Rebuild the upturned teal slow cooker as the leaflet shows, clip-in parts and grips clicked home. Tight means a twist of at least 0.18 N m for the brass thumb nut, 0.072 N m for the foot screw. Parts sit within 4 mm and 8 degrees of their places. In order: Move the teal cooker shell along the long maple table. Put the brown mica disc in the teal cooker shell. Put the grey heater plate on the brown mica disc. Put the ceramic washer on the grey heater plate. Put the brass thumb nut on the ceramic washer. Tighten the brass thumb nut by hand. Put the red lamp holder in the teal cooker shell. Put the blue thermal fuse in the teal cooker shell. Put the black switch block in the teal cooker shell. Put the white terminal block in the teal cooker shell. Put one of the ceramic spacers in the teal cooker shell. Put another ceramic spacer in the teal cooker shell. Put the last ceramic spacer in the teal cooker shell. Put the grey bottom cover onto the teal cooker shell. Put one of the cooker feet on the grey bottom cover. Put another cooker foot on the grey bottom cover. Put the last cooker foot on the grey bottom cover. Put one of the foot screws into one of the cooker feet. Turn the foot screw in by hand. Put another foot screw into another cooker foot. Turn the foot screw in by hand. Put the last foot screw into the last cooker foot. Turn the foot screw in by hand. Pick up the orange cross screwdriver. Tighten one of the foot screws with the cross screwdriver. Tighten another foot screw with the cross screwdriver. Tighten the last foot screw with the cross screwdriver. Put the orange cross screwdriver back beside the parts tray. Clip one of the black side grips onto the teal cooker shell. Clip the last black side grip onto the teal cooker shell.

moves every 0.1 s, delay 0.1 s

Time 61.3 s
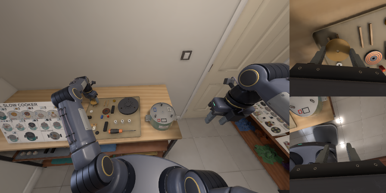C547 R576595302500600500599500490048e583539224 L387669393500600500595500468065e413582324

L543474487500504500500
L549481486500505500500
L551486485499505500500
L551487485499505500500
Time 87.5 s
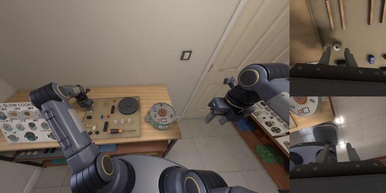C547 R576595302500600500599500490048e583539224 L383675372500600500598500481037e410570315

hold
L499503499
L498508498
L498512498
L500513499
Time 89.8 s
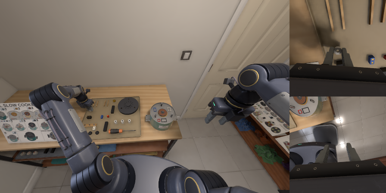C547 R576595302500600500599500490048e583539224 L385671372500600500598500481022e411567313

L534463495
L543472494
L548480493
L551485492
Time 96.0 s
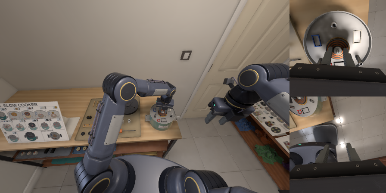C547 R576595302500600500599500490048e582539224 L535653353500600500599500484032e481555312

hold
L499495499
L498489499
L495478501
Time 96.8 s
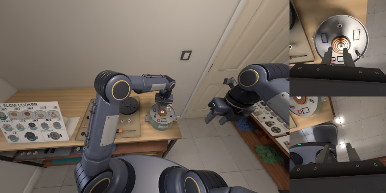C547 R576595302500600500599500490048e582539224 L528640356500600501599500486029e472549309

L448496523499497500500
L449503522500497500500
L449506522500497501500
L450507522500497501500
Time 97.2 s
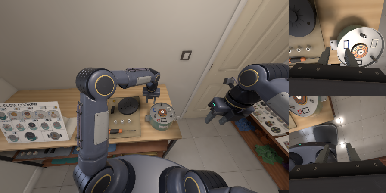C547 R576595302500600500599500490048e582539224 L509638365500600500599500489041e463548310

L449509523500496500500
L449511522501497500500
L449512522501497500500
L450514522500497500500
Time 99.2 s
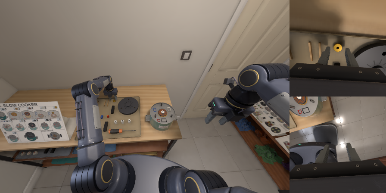C547 R576595302500600500599500490048e583539224 L427676403500600500600500507041e432581333

hold
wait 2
L502499499
hold
hold
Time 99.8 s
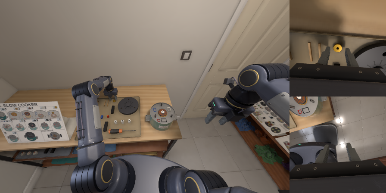C547 R576595302500600500599500490048e582539224 L427676403500600500600500507041e432581333

hold
L499504499
L499509499499500501500
L499512499
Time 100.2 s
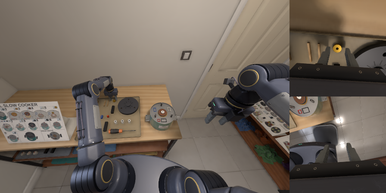C547 R576595302500600500599500490048e582539224 L427678403500600500600500507041e432582334

L500510499500500500500
L499505499
hold
hold
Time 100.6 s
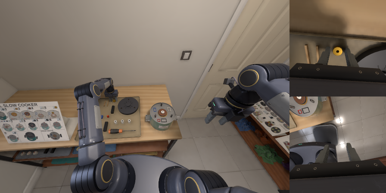C547 R576595302500600500599500490048e582539224 L427681403500600500600500507041e432584334

L500499499500500500475
hold
hold
hold
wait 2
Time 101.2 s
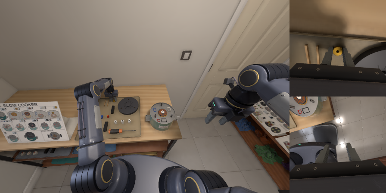C547 R576595302500600500599500490048e582539224 L427681403500600500600500507026e432584334

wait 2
L500493499
L501485499
L505471497500498500500
L510461495500494500500
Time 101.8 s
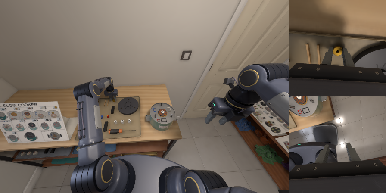C547 R576595302500600500599500490048e583539224 L427678402500600500600500507026e432583333

L520457490500489500500
L529460486500485500500
L538467482500480500500
L543474479500477500500
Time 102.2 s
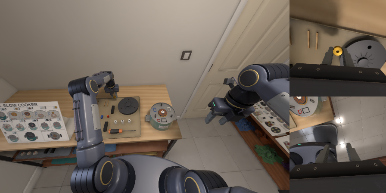C547 R576595302500600500599500490048e583539224 L435662399500600500598500521026e436570328

L546479477500476500500
L546479478500475500500e520477484
L546479478500474500500
L546479477500475499500
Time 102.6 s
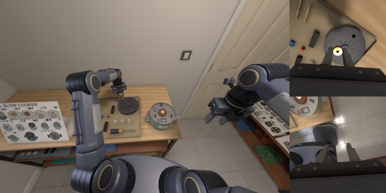C547 R576595302500600500599500490048e582539224 L453652391499600500584500554026e446558321

L547480477500475499500
L545481478499475500500
L546481478499475500500
L546481478500475500500
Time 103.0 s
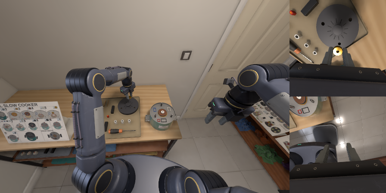C547 R576595302500600500599500490048e582539224 L473644382500600500559500581026e455550314

L546483477500475500500
L546485477500475500500
L548488477500474499500
L548490477500474500500
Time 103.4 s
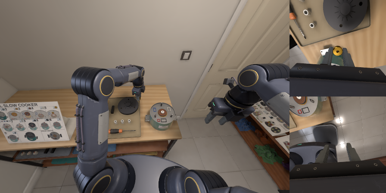C547 R576595302500600500599500490048e582539224 L493637373500600500526500597026e466546307

L549493476500474500500
L548496477500475500500
L549498476500475499500
L548499477500476499500
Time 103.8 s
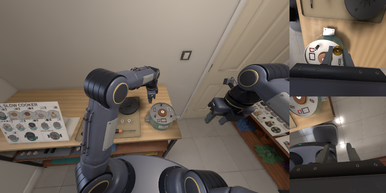C547 R576595302500600500599500490048e582539224 L514634363500600500488500599026e478545301

L544501478500477500500
L537503481500480500500
L523507488500488500500
L509510495501495499500
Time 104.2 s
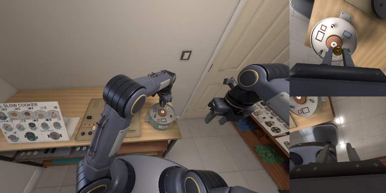C547 R576595302500600500599500490048e582539224 L533635354500600500457500590026e490548295

L501507498500498499500
hold
hold
hold
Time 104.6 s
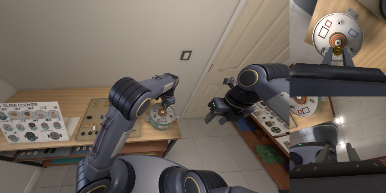C547 R576595302500600500599500490048e582539224 L535638353500600500452500588026e492549295

hold
hold
hold
L498500499
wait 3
L499505499
L498513499501500500500
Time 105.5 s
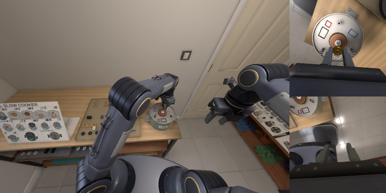C547 R576595302500600500599500490048e582539224 L535638353500600500452500588026e492549295

L498521499
L498523499
L499519499
L499512499
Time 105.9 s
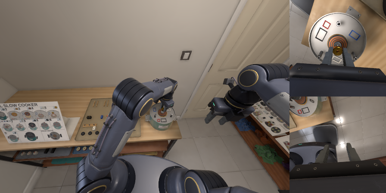C547 R576595302500600500599500490048e582539224 L535646353500600500452500588026e494551297

L499507499
L499505499
hold
L499501499
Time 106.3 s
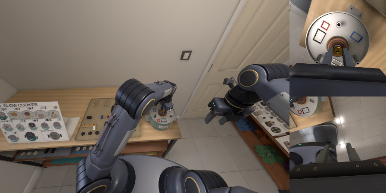C547 R576595302500600500599500490048e582539224 L535650353500600500452500588026e495552298

hold
hold
L499501499500524500500
L499501499500548500500
L499501499500559500500
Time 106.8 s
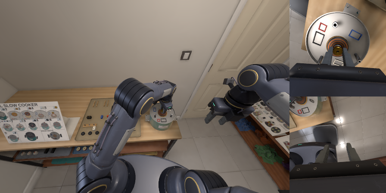C547 R576595303500600500599500490048e582539225 L535650353500600500473500596026e494552299

L499501499500559500500
L499501499500559500500
L499501499500560500500
L499501499500560500500
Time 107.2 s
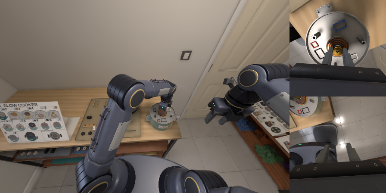C547 R576595303500600500599500490048e582539224 L535650353500600500555500583026e488552304

L499501499500559500500
L499501498500560500500e484505515
L499501498500559500500
L499501498500559500500
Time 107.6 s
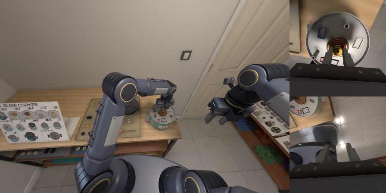C547 R576595303500600500599500490048e582539224 L535650353500600500599500513026e481553310

L499501499500560500500
L498501499500560500500
L498501499500559500500
L498501499500560501500
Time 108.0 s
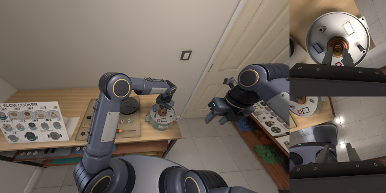C547 R576595302500600500599500490048e582539224 L535650353501600500567500425026e475556316

L498501499500560501500
L498500499500559501500
L498500499500560500500
L498500499501560500500e488512513
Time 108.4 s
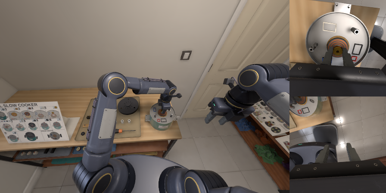C547 R576595302500600500599500490048e582539224 L535650353500600500497500400026e471559320

L498500499501560500500
L499500499500558501500
L499500499500559501500
L499500499500558500500
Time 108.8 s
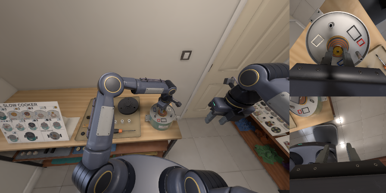C547 R576595302500600500599500490048e582539224 L535650353500600500422500438026e467564325

L499500499500559500500
L499500499500559500500
L499500499500558500500
L499500499500559500500e493515511
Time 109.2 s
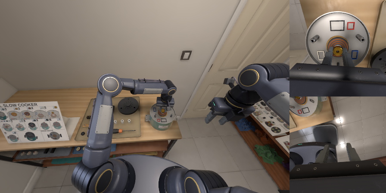C547 R576595302500600500599500490048e582539224 L535650353500600501402500519025e464568329

L499500499500555500500
L499500499500535500500
L499500499500513500500
hold
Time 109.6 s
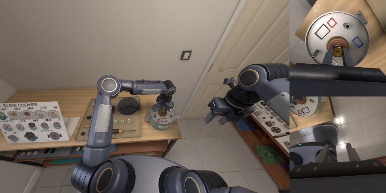C547 R576595302500600500599500490048e582539224 L535650353500600501432500573025e461573332

hold
L499500499500500500510
L499500499500500500509
hold
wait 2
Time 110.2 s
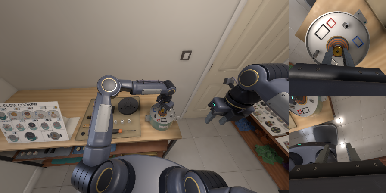C547 R576595302500600500599500490048e582539224 L535650353500600501432500574033e461573332

hold
L499499499500496500500
L499498499500476500500
L499498499500455500500
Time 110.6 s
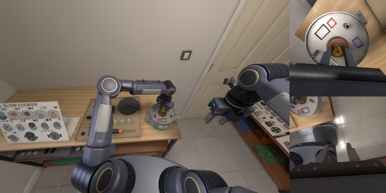C547 R576595302500600500599500490048e582539224 L535650353500600500423500563034e462572331

L499498499500445500500
L500499499500444500500
L499499500500442500500e506490493
L499499500501443499500
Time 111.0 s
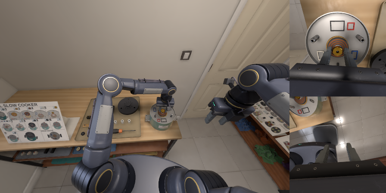C547 R576595302500600500599500490048e582539224 L535650353500600500400500496034e464568329

L499499499501443500500
L499499498500443500500
L499499499500443499500
L499500499500443499500
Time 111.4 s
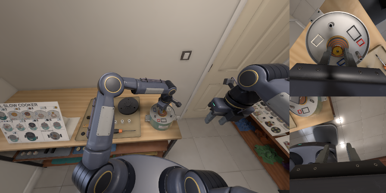C547 R576595302500600500599500490048e582539224 L535650353500600501436500423034e467564325

L499499499500442500500
L499499499500442500500e509493491
L499499499500441500500
L499499499500443499500
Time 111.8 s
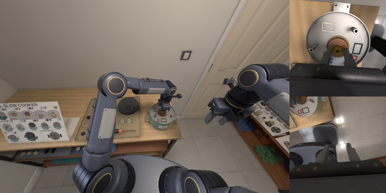C547 R576595302500600500599500490048e582539224 L535650353500600501515501401034e471559320

L500499499500442499500
L499499499500443500500
L499499500500443500500
L499499499500444499500
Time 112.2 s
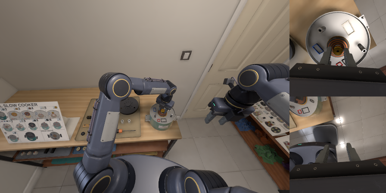C547 R576595302500600500599500490048e582539224 L535650353500600501585501447034e476556316

L499499499500443499500
L499499499500443500500
L499500499500444500500
L499500499500442500500
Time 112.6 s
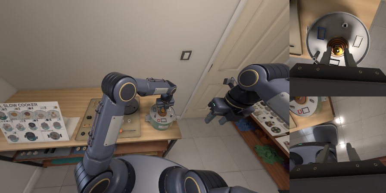C547 R576595302500600500599500490048e582539224 L535650353500600500596500527034e481553310

L499499499500442500500
L499499499500443499500
L499500499501443499500e511499489
L499500499500447500484
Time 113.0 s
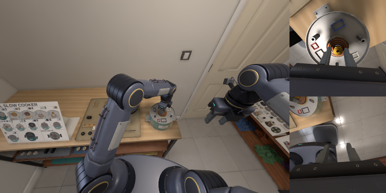C547 R576595302500600500599500490048e582539224 L535650353500600500543500590034e487552305

L499500499500466500500
L499499499500488500500
L498500499500498500500
hold
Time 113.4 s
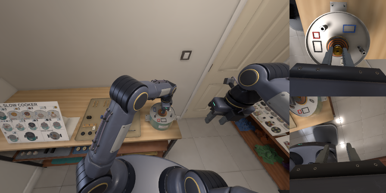C547 R576595302500600500599500490048e582539224 L535650353500600500504500600026e490552302

hold
L498499499500504500500
L498499499500524500490
L498500499500545500500
L498500499500555500500
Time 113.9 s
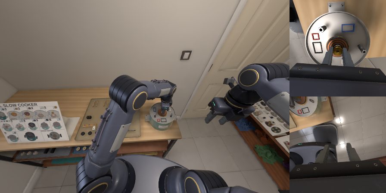C547 R576595302500600500599500490048e582539224 L535650353500600500518500598025e489552303

L498500499500557500500
L499500499500557500500
L499500499500558500500
L499500499500558500500
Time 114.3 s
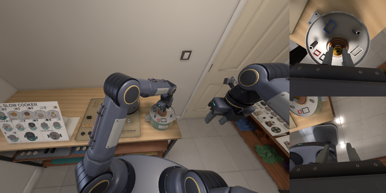C547 R576595302500600500599500490048e582539224 L535650353500600500589500545025e482553309

L499500499501558500500
L499500499501557500500
L499500499500558500500
L499500499500557500500
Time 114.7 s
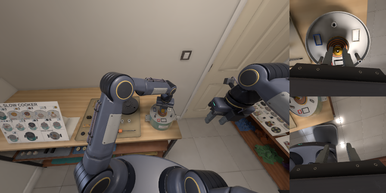C547 R576595302500600500599500490048e582539224 L535650353500600500596500472025e478555313

L499499499500557500500
L499500499500558501500
L499500499501559500500
L499500499500559500500
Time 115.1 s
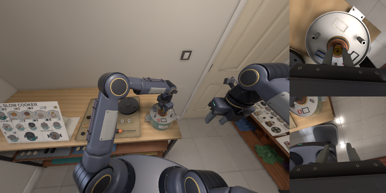C547 R576595302500600500599500490048e582539224 L535650353500600500544500410025e473558318

L499500499500557501500e489511514
L499500499501557500500
L499499499500558500500
L499500499500558500500
